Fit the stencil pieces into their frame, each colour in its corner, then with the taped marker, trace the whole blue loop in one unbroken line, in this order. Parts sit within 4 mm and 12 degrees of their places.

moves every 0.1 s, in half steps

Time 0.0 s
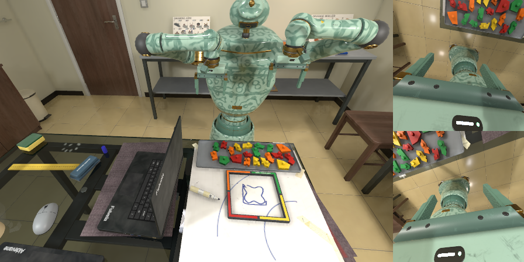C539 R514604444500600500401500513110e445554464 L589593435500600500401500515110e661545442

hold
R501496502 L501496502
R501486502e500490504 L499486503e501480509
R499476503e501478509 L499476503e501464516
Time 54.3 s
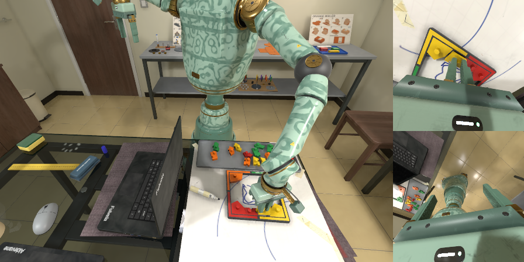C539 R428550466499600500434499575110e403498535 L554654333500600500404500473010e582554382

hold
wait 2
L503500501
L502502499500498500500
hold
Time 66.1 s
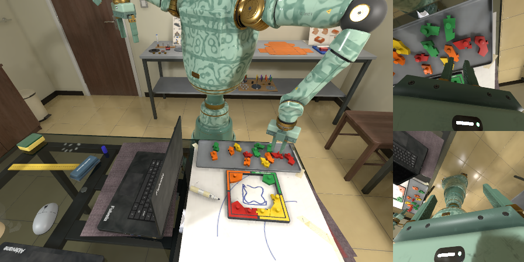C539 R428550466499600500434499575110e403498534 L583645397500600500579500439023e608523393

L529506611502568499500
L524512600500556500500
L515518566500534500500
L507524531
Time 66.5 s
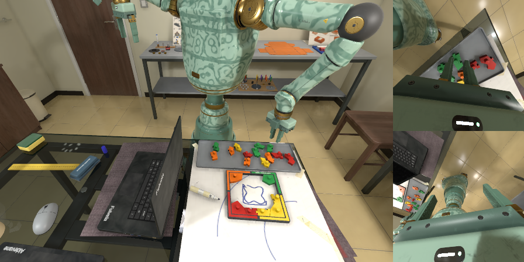C539 R428550466499600500434499575110e403498534 L587648414500600500554500416023e608527392

L504520510500502500500
L502510503
L501502502
hold
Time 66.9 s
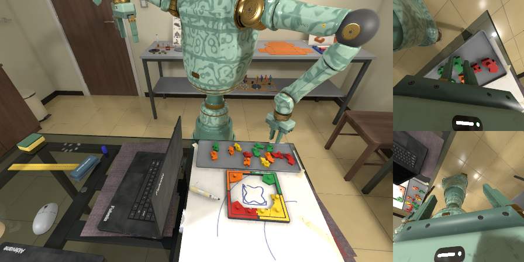C539 R428550466499600500434499575110e403498534 L588650415500600500554500416023e608530392

hold
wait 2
L489508493
L477518486
L478524488
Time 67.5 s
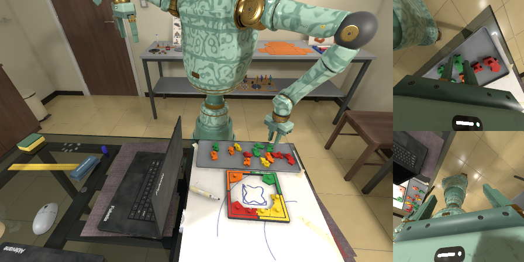C539 R428550466499600500434499575110e403498534 L585652414500600500554500416023e607532392

L486524492500502500500
L495518496
L499512498500500500483
hold
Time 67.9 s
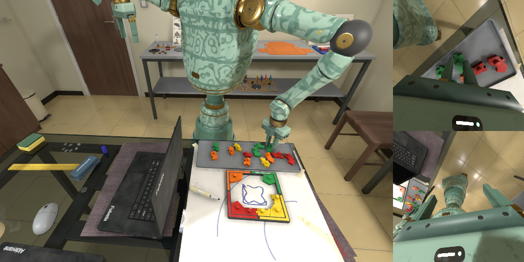C539 R428550466499600500434499575110e403498534 L584656413500600500554500416010e606536391

hold
hold
L501498502
L501480502
L499460498500496500500
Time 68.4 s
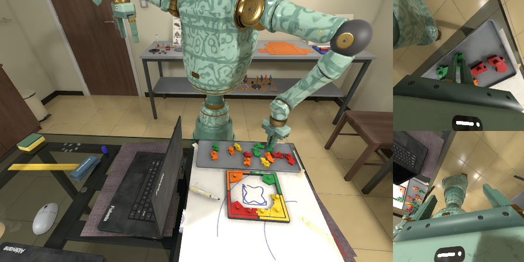C539 R428550466499600500434499575110e403498534 L584655413500600500554500416011e606535391

L496444482500472500500
L492440465501444502500e523436519
L489458448501424502500
L487482440498412501500
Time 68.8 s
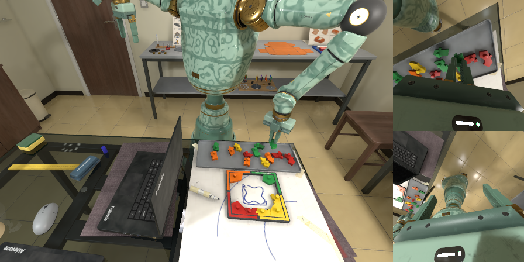C539 R428550466499600500434499575110e403498534 L582644406500600500580500440011e610523394

L488496439500408500500
L485498441500408500500
L486498443500406500500
L488498446498408501500
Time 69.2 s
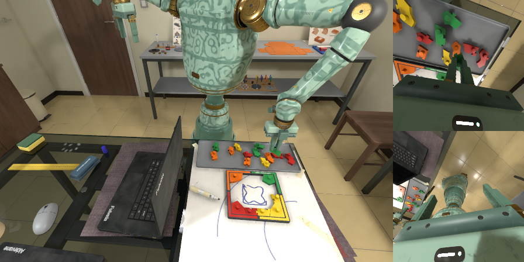C539 R428550466499600500434499575110e403498534 L579643393500600501600500505011e609523394

L489500448498408501500
L490500450500408500500
L490498450500408500500
L488498451500410500500
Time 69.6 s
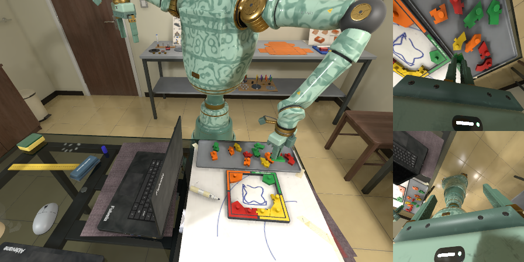C539 R428550466499600500434499575110e403498534 L577644382500600500574500567011e609524393

L487498449498408501500
L489500448500408500500
L488498446500408500500
L488498446500408500500
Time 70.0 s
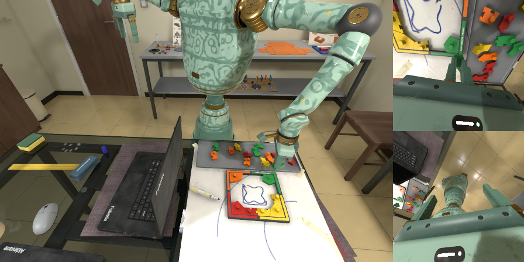C539 R428550466499600500434499575110e403498534 L575644371500600500514500599011e607527391

L488498442498408501500
L487502440498408501500
L487520440500408500500
L487536445500416500500
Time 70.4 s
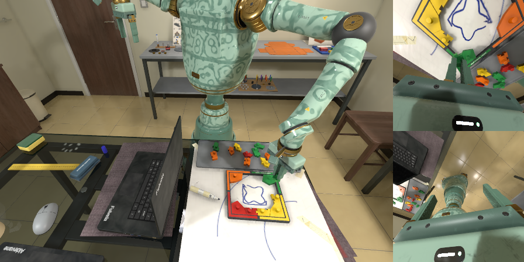C539 R428550466499600500434499575110e403498535 L572645358500600500448500585011e603533388

L491542463498448501500
L498540485
L502526499
L501512502
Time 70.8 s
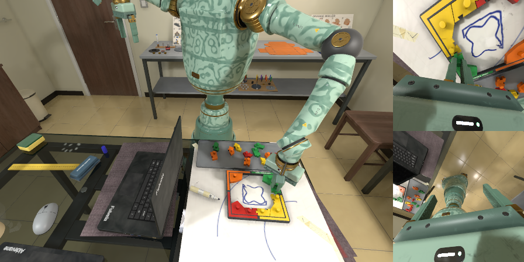C539 R428550466499600500434499575110e403498534 L571653353500600500429500571011e599540386

hold
L501500502500500500500
hold
hold
L498500501
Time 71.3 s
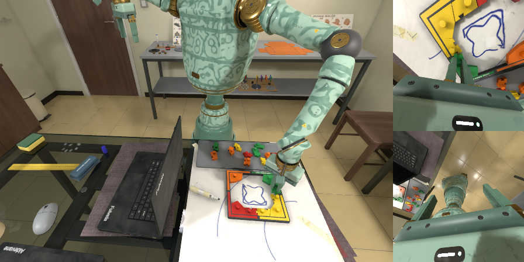C539 R428550466499600500434499575110e403498534 L571654353500600500429500571011e598540386

hold
hold
hold
L500500500500498500500
L498502501
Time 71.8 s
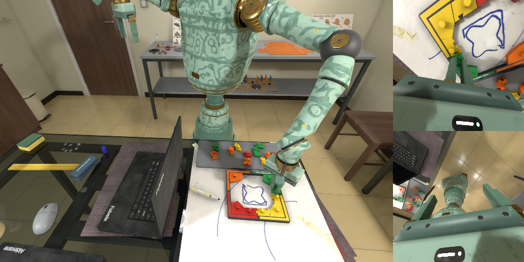C539 R428550466499600500434499575110e403498534 L571654353500600500429500571011e598541386

L498504501
L501504502
L501506502
L500506500
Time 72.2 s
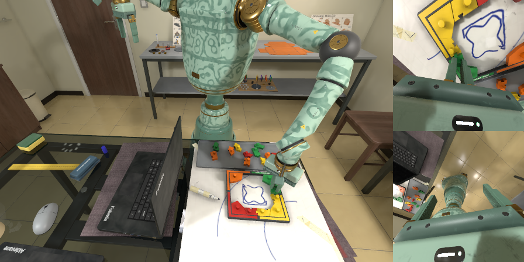C539 R428550466499600500434499575110e403498534 L571655354500600500429500570011e598541386

hold
hold
hold
hold
L503504501
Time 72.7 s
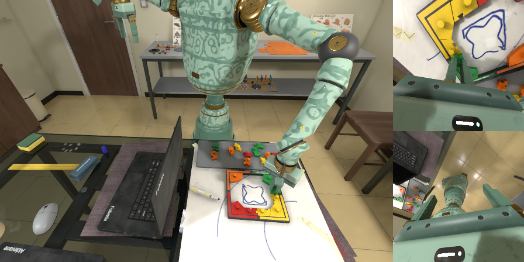C539 R428550466499600500434499575110e403498534 L571656354500600500429500570011e598542386

L503506501500502500500
L501508502
L501506502
L501504502
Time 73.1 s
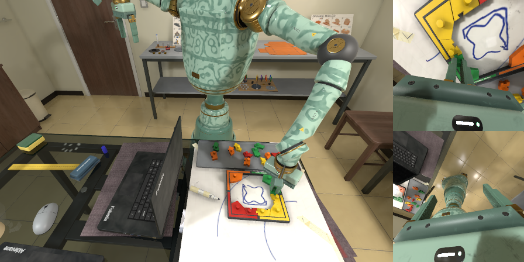C539 R428550466499600500434499575110e403498534 L571657354500600500430500571011e597543386

L500504500
hold
hold
L500500500500500500510
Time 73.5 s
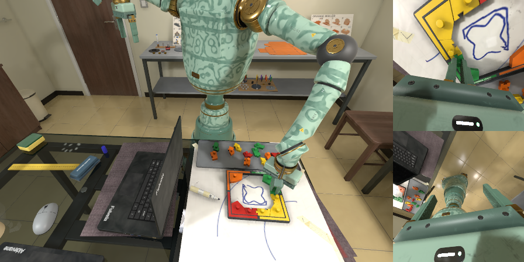C539 R428550466499600500434499575110e403498534 L571658354500600500430500571011e597543386

L500500500500500500508
hold
hold
L501496502
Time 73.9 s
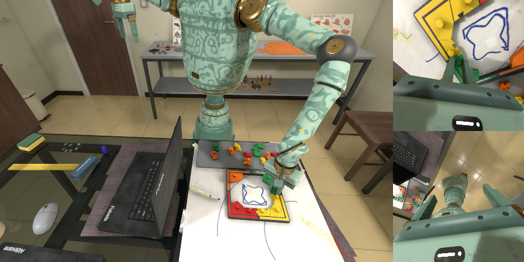C539 R428550466499600500434499575110e403498534 L571658354500600500430500571019e597544386

L501480502
L500460507500504500505
L495444534500528500500
L491440562500554500500
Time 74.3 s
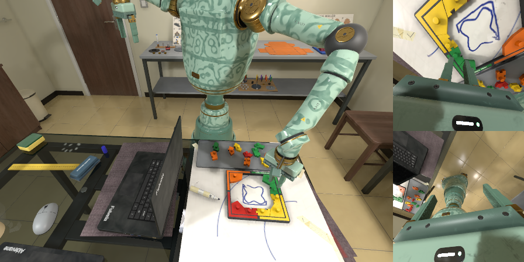C539 R428550466499600500434499575110e403498534 L570649358500600499440501580024e600537387

L486458588500576500500
L484486604502586499500
L481500610502592499500
L482500608502592499500
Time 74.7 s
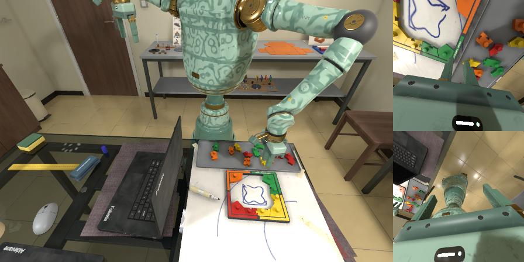C539 R428550466499600500434499575110e403498534 L566645380500600500500500600024e605530390

L484500607502592499500
L485502608500590500500
L482506612500584500500
L481510606502572499500
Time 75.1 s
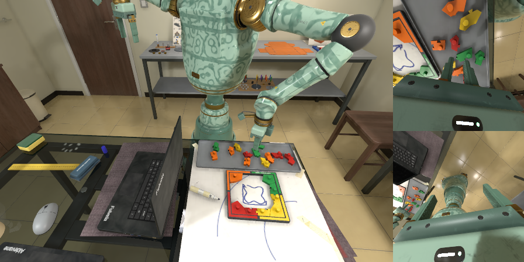C539 R428550466499600500434499575110e403498534 L563646403500600500560500580024e605533390

L488518571500544500500
L495524538500518500500
L500520514
L499510506
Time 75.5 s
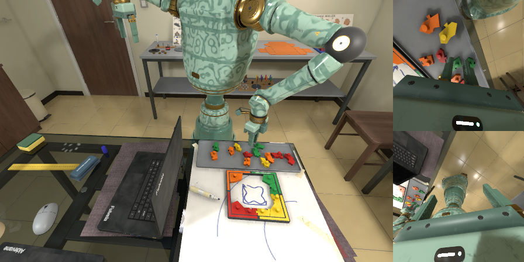C539 R428550466499600500434499575110e403498534 L561650411500600500571500571024e603540389

hold
L500500500
hold
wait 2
L513510490
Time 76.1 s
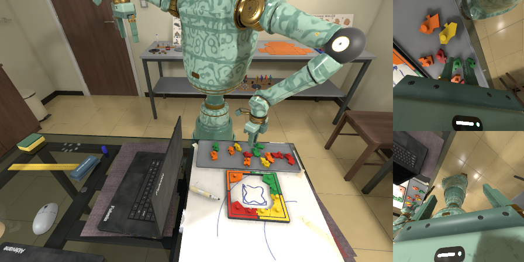C539 R428550466499600500434499575110e403498534 L561650410500600500570500571024e602540389

L522520479
L520524483
L511522491
L505518497
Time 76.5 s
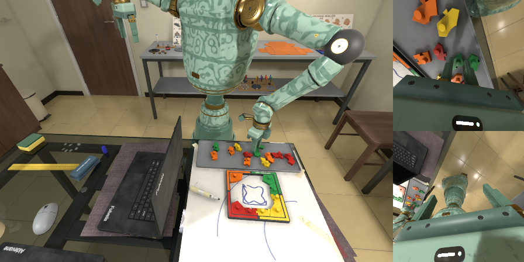C539 R428550466499600500434499575110e403498534 L565655407500600500570500571024e602541389

L502512499500500500483
L500506500
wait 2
L500500500
L500486500
